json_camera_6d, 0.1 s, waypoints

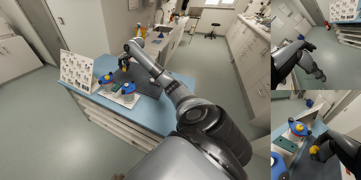R -84 -167 752, 1 71 70, -84 -37 39, 29, tips 18 22 124, 25 68 125, 6 68 125, -14 43 56. L -577 248 70, 0 71 71, 62 56 -56, 96, tips 17 13 122, 29 -106 123, 6 -107 125, -18 -107 121. Base. Head -38 45. Camera 629, 0 -71 -71
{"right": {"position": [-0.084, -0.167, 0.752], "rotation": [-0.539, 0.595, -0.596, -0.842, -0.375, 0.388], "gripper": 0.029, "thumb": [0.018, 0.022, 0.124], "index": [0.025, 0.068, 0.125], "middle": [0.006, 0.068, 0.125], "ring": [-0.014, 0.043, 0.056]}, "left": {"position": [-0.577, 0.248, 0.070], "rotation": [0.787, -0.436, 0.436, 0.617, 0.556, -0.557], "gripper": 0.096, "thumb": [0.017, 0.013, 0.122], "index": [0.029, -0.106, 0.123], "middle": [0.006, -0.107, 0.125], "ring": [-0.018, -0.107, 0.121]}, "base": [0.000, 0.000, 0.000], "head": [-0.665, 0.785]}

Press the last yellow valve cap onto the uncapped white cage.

{"right": {"position": [-0.073, -0.125, 0.696], "rotation": [-0.388, 0.651, -0.652, -0.922, -0.269, 0.280], "gripper": 0.014, "thumb": [0.020, 0.049, 0.116], "index": [0.024, 0.056, 0.121], "middle": [0.006, 0.055, 0.120], "ring": [-0.013, 0.043, 0.056]}, "left": {"position": [-0.576, 0.249, 0.070], "rotation": [0.787, -0.436, 0.436, 0.617, 0.557, -0.556], "gripper": 0.096, "thumb": [0.017, 0.013, 0.122], "index": [0.029, -0.106, 0.123], "middle": [0.006, -0.107, 0.125], "ring": [-0.018, -0.107, 0.121]}, "base": [-0.001, 0.000, 0.000], "head": [-0.649, 0.786]}
